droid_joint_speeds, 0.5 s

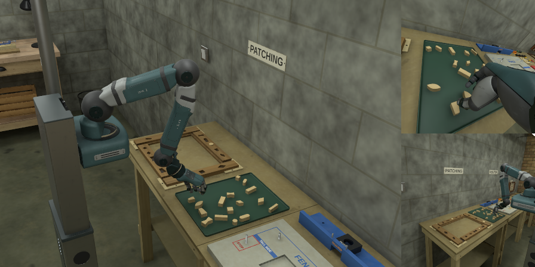R joints 22 64 138 -62 29, 406 -109 65, 22 23 -95, 71 -71 -1, 19, tips 15 23 125, 16 71 125, 6 44 74. Torso joints 862. Base. Camera -255 -1377 1073, 42 78 -46, 88 -47 0

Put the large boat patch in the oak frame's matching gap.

[0.22, 0.05, 0.02, -0.10, 0.12, 0.80, 0.000, 0.000, 0.000, 0.000, 0.000, 0.000, 0.000, 0.000, 0.000, 0.000, 0.000, 0.000, 0.000]
